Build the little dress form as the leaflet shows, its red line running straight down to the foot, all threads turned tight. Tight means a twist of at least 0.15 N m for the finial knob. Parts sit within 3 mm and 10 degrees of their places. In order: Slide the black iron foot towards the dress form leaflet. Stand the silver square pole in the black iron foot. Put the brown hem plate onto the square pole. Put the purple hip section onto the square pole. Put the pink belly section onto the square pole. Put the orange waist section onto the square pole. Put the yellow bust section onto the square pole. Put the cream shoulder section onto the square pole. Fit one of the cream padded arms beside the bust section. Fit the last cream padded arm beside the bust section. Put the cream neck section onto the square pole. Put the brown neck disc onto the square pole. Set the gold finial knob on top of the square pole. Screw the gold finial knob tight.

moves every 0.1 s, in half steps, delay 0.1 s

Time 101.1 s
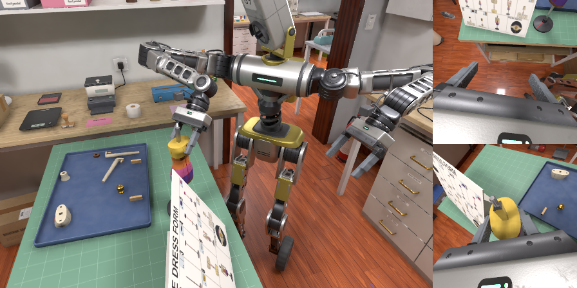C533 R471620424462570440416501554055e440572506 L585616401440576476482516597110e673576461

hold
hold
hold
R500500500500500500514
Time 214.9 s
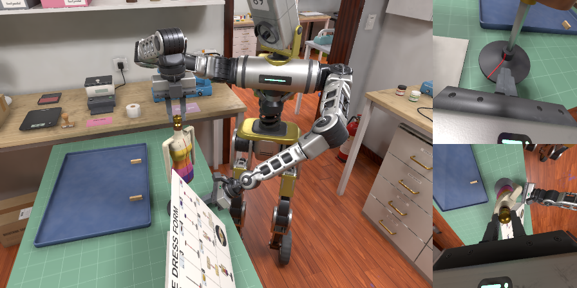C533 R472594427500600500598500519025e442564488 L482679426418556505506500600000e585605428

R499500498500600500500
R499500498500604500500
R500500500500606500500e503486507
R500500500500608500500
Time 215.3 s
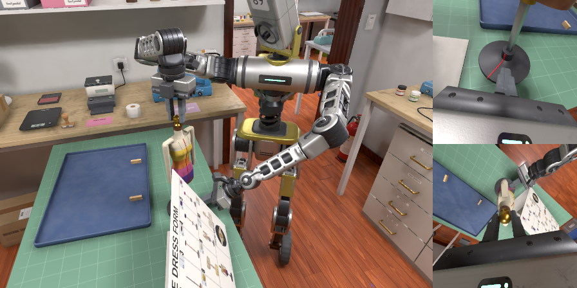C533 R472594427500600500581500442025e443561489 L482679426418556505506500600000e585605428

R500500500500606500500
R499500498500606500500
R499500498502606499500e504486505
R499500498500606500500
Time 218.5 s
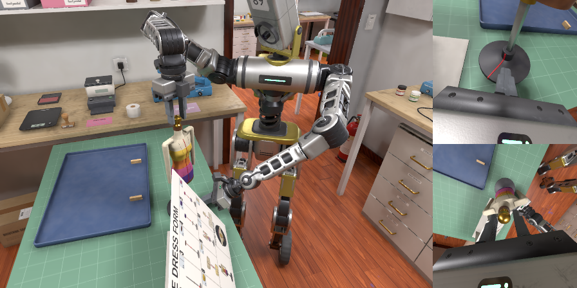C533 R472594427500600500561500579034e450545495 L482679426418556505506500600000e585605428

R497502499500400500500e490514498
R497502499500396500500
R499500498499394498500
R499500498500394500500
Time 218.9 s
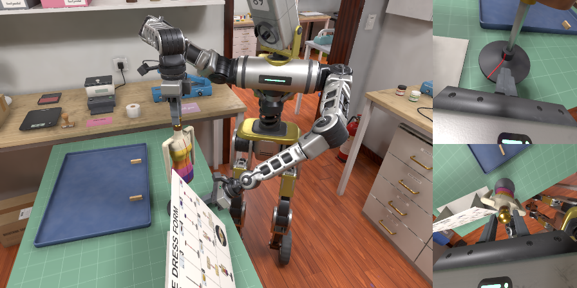C533 R472594427500600500484500599034e447549494 L482679426418556505506500600000e585605428

R499502498500394500500
R500502500500394500500e494512496
R500500500500394500500
R500500500500394500500
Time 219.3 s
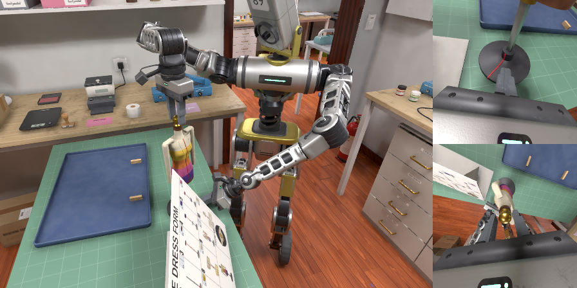C533 R472594427500600500419500558034e446552493 L482679426418556505506500600000e585605428

R497502499500394500500
R499502498500394500500e496512495
R499500498500394500500
R500500500500394500500
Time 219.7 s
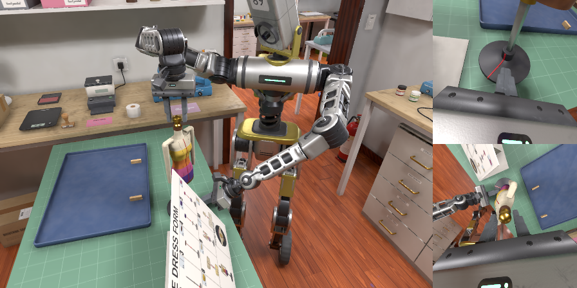C533 R472594427500600500402500482034e444556492 L482679426418556505506500600000e585605428

R497502499500394500500
R497502499500394500500e497508495
R499500498502394499500
R500500500500394500500
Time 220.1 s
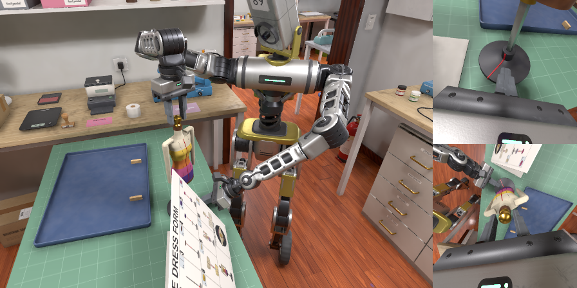C533 R472594427500600500436500424034e443558491 L482679426418556505506500600000e585605428

R500502500500394500500
R499502498500394500500e498508496
R499500498500394500500
R499500498500394500500
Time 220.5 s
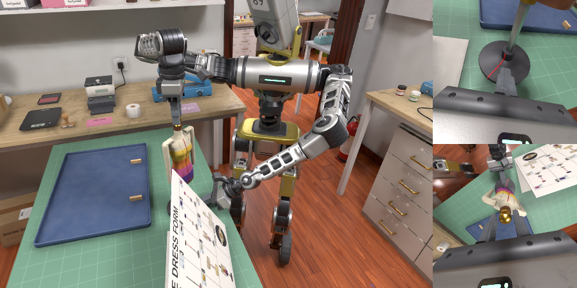C533 R472594427500600500519500402034e443561489 L482679426418556505506500600000e585605428

R497502499500394500500
R500502500500394500500e498506496
R500500500500394500500e502492504
R500500500500394500500
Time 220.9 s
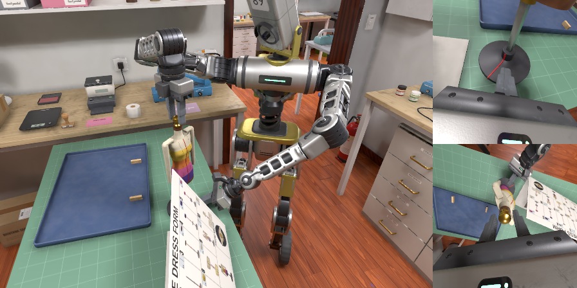C533 R472594427500600500583500445034e442562489 L482679426418556505506500600000e585605428

R499500498500396500500e501502497
R497502499500404500500
R499500498500418500500
R499502498500450500500
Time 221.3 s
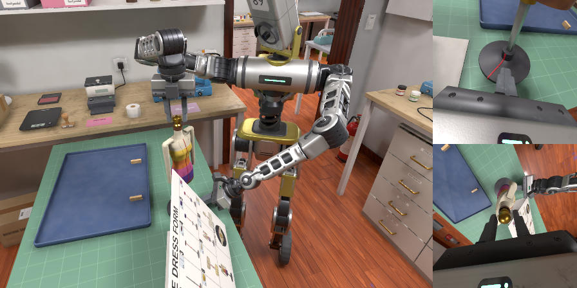C533 R472594427500600500600500508034e442562489 L482679426418556505506500600000e585605428

hold
hold
R498500501
hold
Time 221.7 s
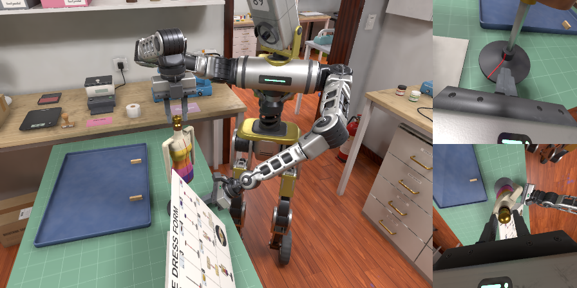C533 R472594427500600500595500530034e442563488 L482679426418556505506500600000e585605428

hold
R499500498500500500486
hold
hold
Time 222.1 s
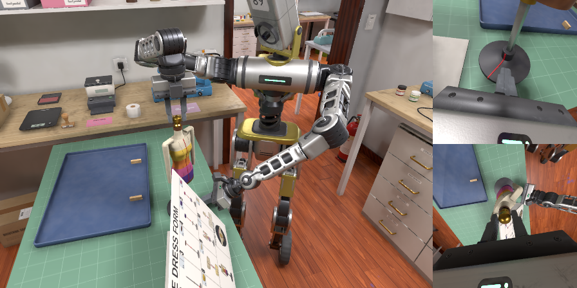C533 R472594427500600500596500530025e442563488 L482679426418556505506500600000e585605428

hold
R500500500500506500493
R500500500500534500500
R499500498500566500500e502490504
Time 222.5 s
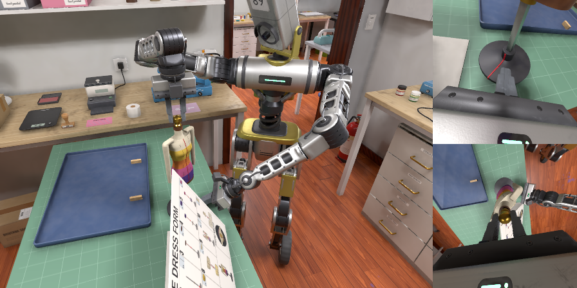C533 R472594427500600500598500519025e442563488 L482679426418556505506500600000e585605428

R499500498500590500500
R500500500500600500500
R500500500500604500500e504486505
R499500498502606499500
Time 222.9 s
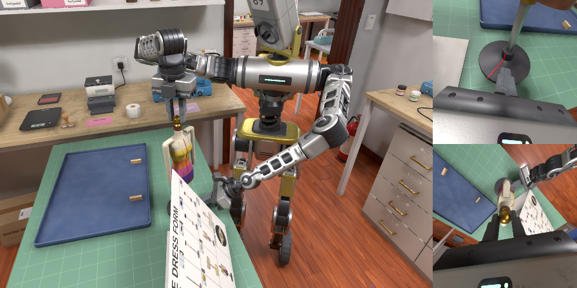C533 R472594427500600499591500459025e442562489 L482679426418556505506500600000e585605428

R499500498502606499500
R499500498500606500500e503486507
R500500500500606500500
R500500500500606500500
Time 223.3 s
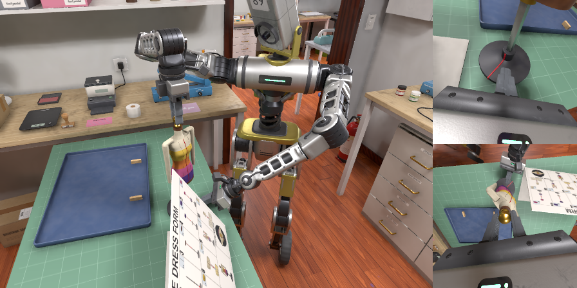C533 R472594427500600500535500406025e443559490 L482679426418556505506500600000e585605428

R500500500500606500500
R499502498500606500500e505486506
R499500498502606499500
R498500501502606499500
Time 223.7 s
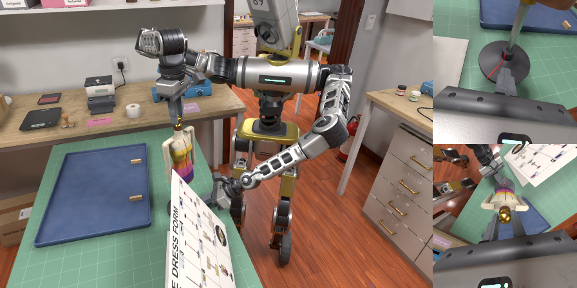C533 R472594427500600500449500414025e444556491 L482679426418556505506500600000e585605428

R498500501500606500500e505484506
R498502501500608500500
R500502500500608500500
R499502498502606499500
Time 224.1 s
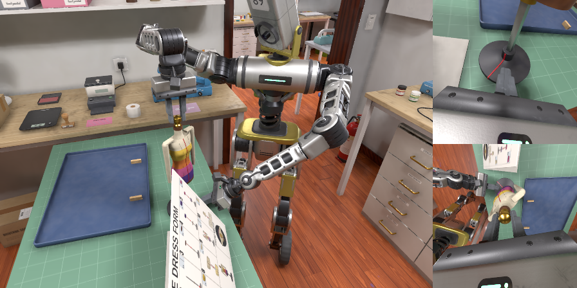C533 R472594427500600499403500477025e445553493 L482679426418556505506500600000e585605428

R499502498502606499500e509482505
R500500500500606500500
R500502500500606500500
R499502498500606500500
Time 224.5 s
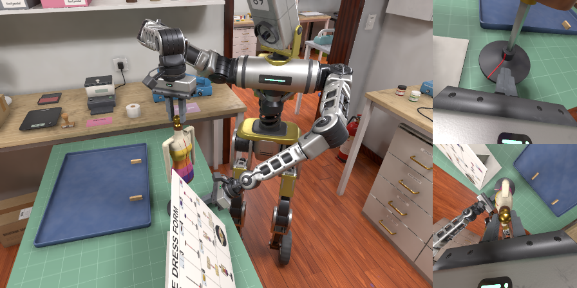C533 R472594427500600500415500553025e447549494 L482679426418556505506500600000e585605428

R499502498500606500500e512480507
R499500498500606500500
R499500498500606500500e503496501
R499502498500606500500
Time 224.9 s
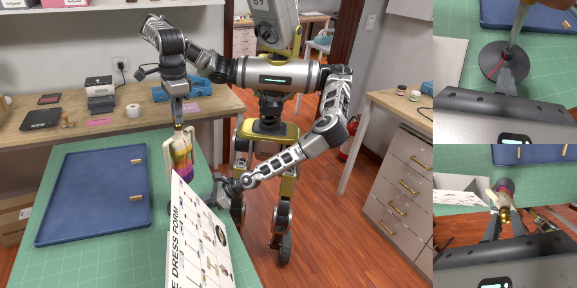C533 R472594427500600500478500598025e449547495 L482679426418556505506500600000e585605428

R497502499500606500500e498502501
R500502500500604500500
R499502498500596500500
R499500498500582500500
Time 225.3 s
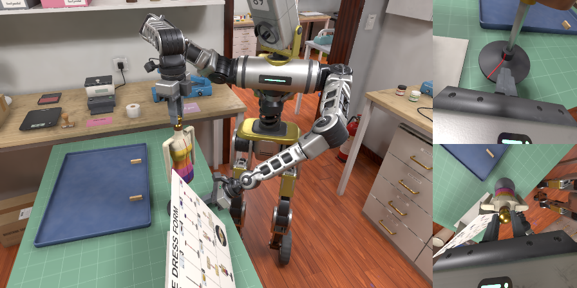C533 R472594427500600500552500586025e449546495 L482679426418556505506500600000e585605428

R499500498500550500500
R500500500500518500500
hold
hold
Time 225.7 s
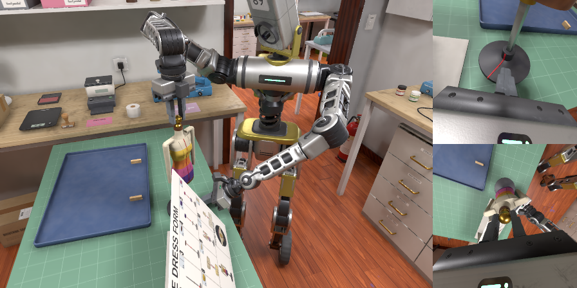C533 R472594427500600500569500572025e450544495 L482679426418556505506500600000e585605428

R497500499
hold
hold
hold
R500500500500500500510
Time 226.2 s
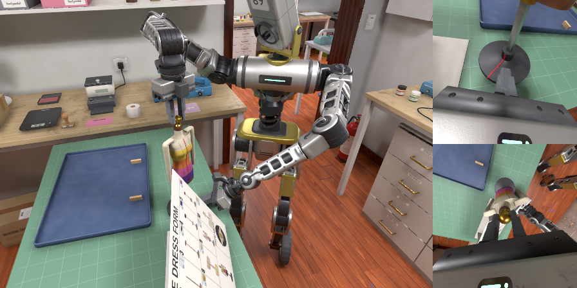C533 R472594427500600500569500572025e450545495 L482679426418556505506500600000e585605428

R499500498500500500509
hold
hold
R500502500
hold
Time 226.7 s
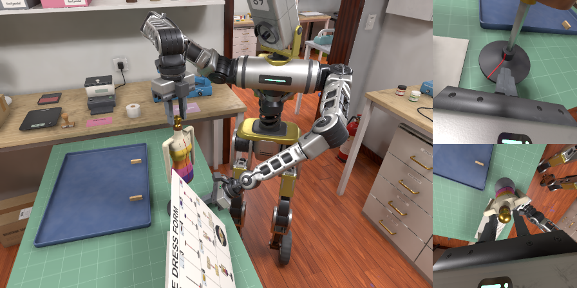C533 R472594427500600500569500572034e450545495 L482679426418556505506500600000e585605428

hold
hold
R497500499500466500500 L502510499
R497500499500430500500 L502512499
R499502498500408500500
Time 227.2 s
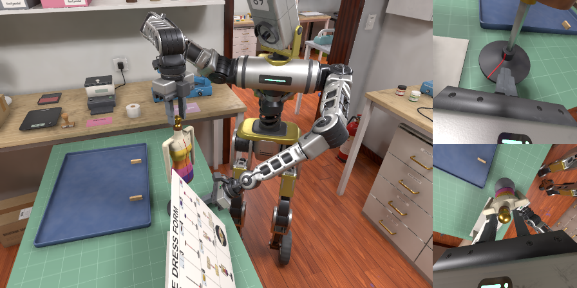C533 R472594427500600500549500587034e449546495 L482679426417556505506500600000e585605428

R499502498500400500500
R499502498502396499500
R499502498500394500500e493514495
R499500498500394500500
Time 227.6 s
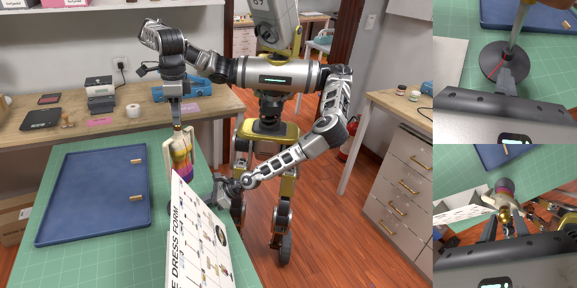C533 R472594427500600500475500597034e447550494 L482679426417556505506500600000e585605428

R500500500500394500500
R497502499500394500500
R497502499500394500500e494512496
R499500498500394500500
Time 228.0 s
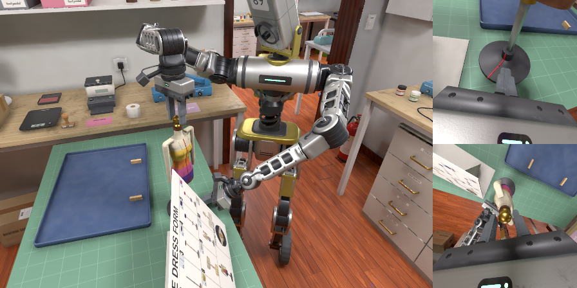C533 R472594427500600500419500558034e445553493 L482679426417556505506500600000e585605428

R499500498500394500500
R499502498500394500500
R497502499500394500500e496510497
R499502498500394500500
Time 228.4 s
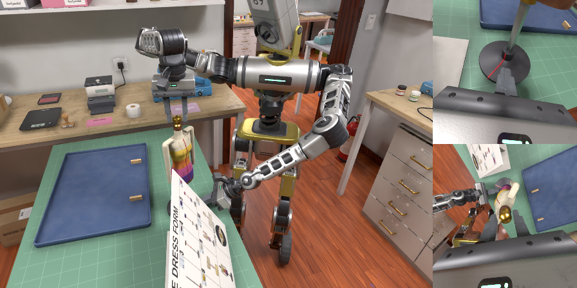C533 R472594427500600500404500473034e444556491 L482679426417556505506500600000e585605428

R499500498500394500500
R499500498502394499500
R497502499502394499500e496508497
R499502498500394500500
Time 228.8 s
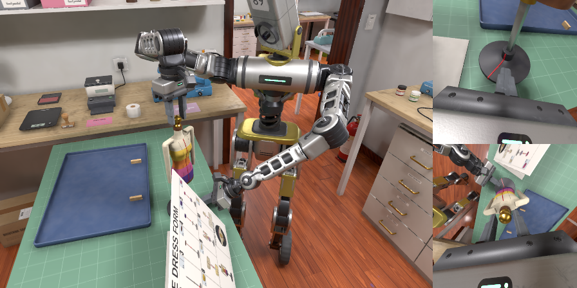C533 R472594427500600500452500412034e443559490 L482679426417556505506500600000e585605428

R500500500500394500500
R500502500500394500500
R497502499500394500500
R497502499500394500500e498508496
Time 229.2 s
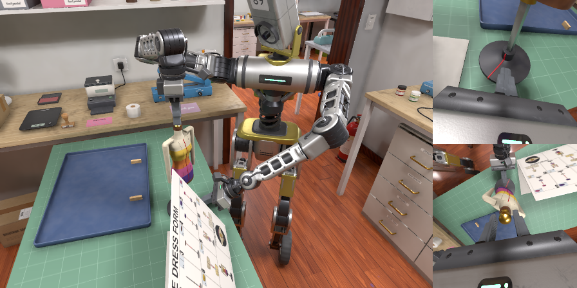C533 R472594427500600500519500402034e443561489 L482679426417556505506500600000e585605428

R499500498500394500500
R499500498500394500500e502498499
R499502498502394499500e502492504
R499502498500394500500
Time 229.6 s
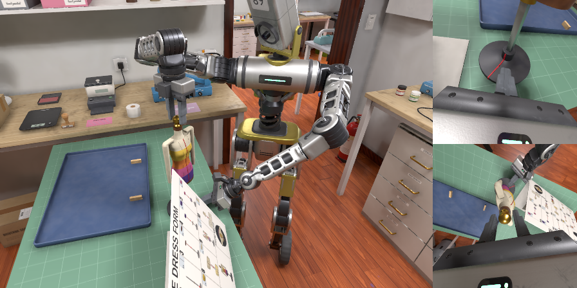C533 R472594427500600500588500453034e443562489 L482679426417556505506500600000e585605428

R499500498500396500500
R497502499500404500500
R497502499500418500500e499504498
R498500501500450500500
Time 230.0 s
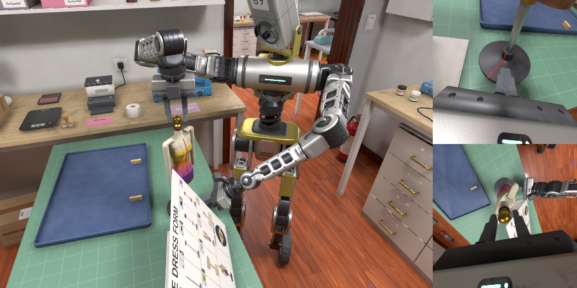C533 R472594427500600500598500522034e442563488 L482679426417556505506500600000e585605428

R500500500
R499502498
hold
R499502498500500500486
hold
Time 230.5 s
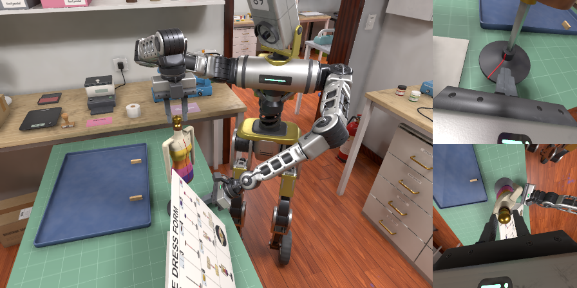C533 R472594427500600500596500530034e442563488 L482679426417556505506500600000e585605428

hold
hold
R497500499502518499500
R497500499502552499493
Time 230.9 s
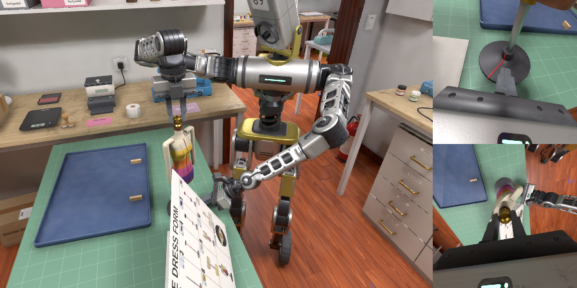C533 R472594427500600500595500530025e442563488 L482679426417556505506500600000e585605428

R499500498500580500500
R499500498500596500500
R499500498500604500500e503486507
R499500498500606500500
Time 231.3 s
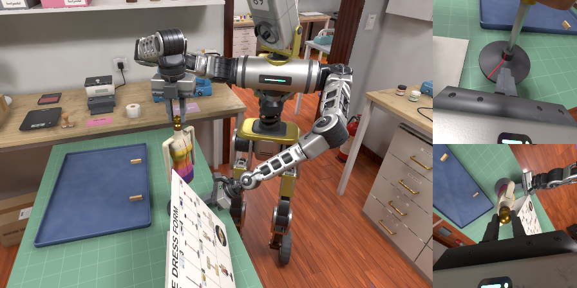C533 R472594427500600500595500468025e442562489 L482679426417556505506500600000e585605428

R499500498500606500500
R499500498500606500500
R500500500500606500500e503486507
R500500500500606500500
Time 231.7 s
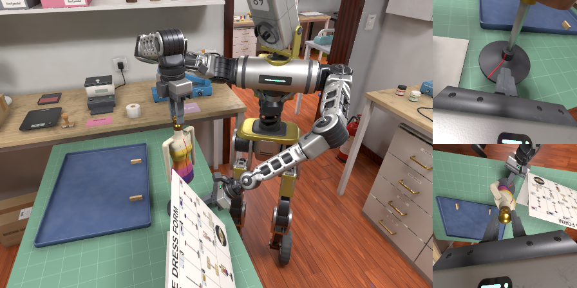C533 R472594427500600500552500415025e443560490 L482679426417556505506500600000e585605428

R499500498500606500500
R497500499502606499500e504486505
R497500499502606499500
R500500500500606500500
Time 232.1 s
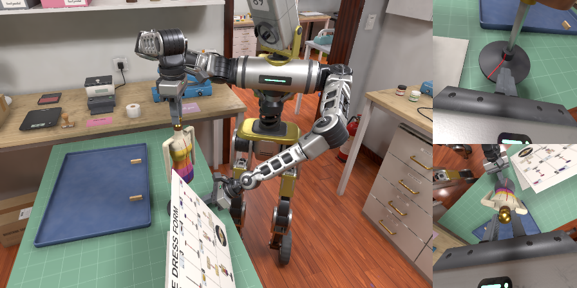C533 R472594427500600500466500406025e444557491 L482679426417556505506500600000e585605428

R500500500500606500500e505486506
R499500498502606499500
R499500498502606499500
R500500500500606500500e507484505
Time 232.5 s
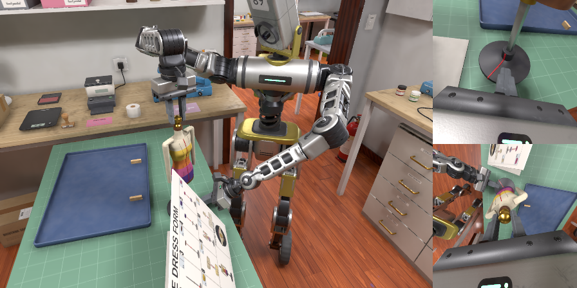C533 R472594427500600500409500458025e445554492 L482679426417556505506500600000e585605428

R500500500500606500500
R499500498500606500500
R499500498500606500500e510482506
R497500499500606500500
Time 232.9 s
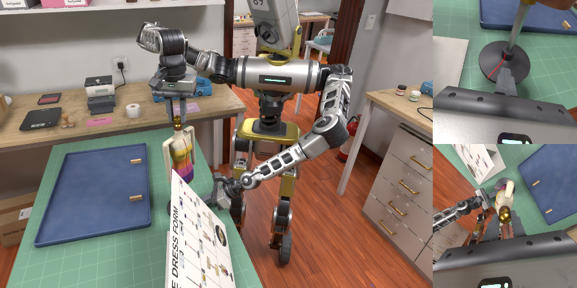C533 R472594427500600500406500535025e447550493 L482679426417556505506500600000e585605428

R497500499500606500500
R499500498500606500500
R499500498500606500500e512478506
R500500500500606500500e506488504
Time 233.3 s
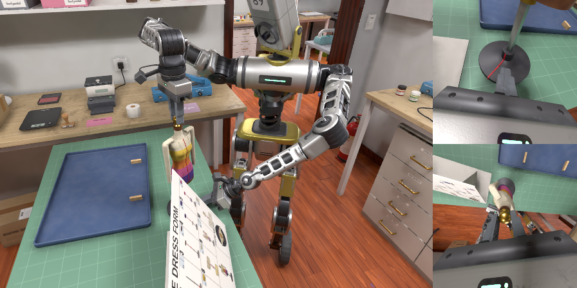C533 R472594427500600500450500587025e448548494 L482679426417556505506500600000e585605428

R500500500500608500500
R497500499500606500500e500500500
R499500498500600500500e497504499
R499500498500592500500
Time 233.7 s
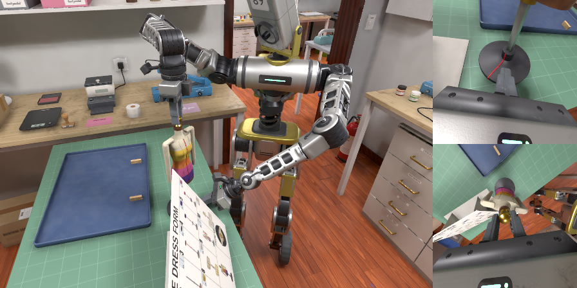C533 R472594427500600500536500593025e449547495 L482679426417556505506500600000e585605428

R499500498500568500500
R497500499500532500500
hold
hold
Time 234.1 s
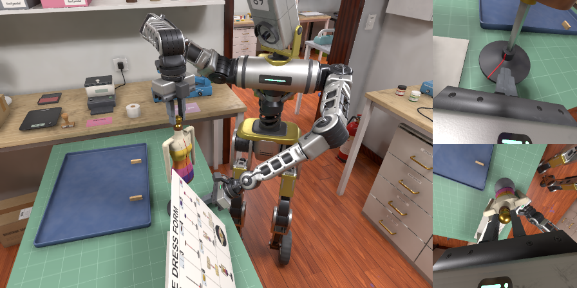C533 R472594427500600500569500572025e449546495 L482679426417556505506500600000e585605428

hold
R499500498500500500510
R499500498500500500509
hold
hold
